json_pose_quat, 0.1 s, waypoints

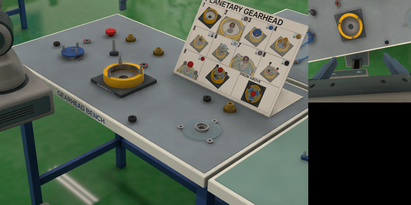R 407 -90 323, 0 0 -100, 0 -100 0, 110. Base. Camera -395 -1373 843, 52 69 -50, 80 -60 1
{"arm": {"position": [0.407, -0.090, 0.323], "rotation": [0.000, 1.000, -0.001, 0.000], "gripper": 0.110}, "base": [0.000, 0.000, 0.000]}

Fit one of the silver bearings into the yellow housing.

{"arm": {"position": [0.459, -0.060, 0.248]}, "base": [0.000, 0.000, -0.001]}
